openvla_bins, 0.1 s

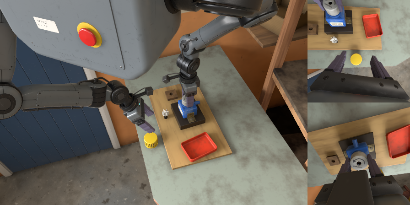R 148 -14 1156, 9 65 75, 21 72 -66, 50. L -14 75 1058, 55 53 65, 6 75 -66, 73. Base. Camera 998, -9 -66 -75

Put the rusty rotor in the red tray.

128 126 125 128 128 128 106 128 128 128 128 128 128 199 128 128 128
